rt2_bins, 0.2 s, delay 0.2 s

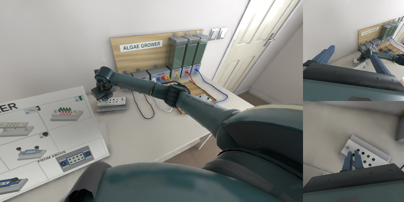R 615 17 937, 46 22 -86, 42 -91 0, 8. L 413 173 1360, 82 -46 -35, -56 -79 -26, 110. Base. Head -26 43. Camera 103 -36 1327, 65 -32 -69, -44 -90 0

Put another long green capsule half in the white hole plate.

0 127 128 123 128 128 128 238 128 128 128 128 128 128 0 128 128 128 128 128
